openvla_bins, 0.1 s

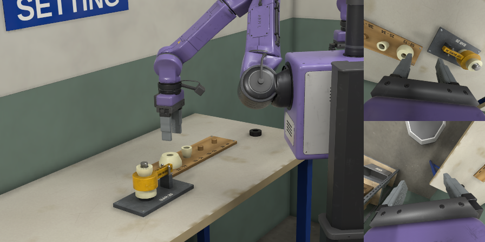R 512 -155 1799, 4 95 30, -100 5 -1, 94. L -29 34 1724, 3 96 29, -38 28 -88, 62. Base. Camera 697, -4 -95 -30

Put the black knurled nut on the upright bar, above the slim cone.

128 128 128 128 128 128 255 138 125 143 127 119 125 169 128 128 128
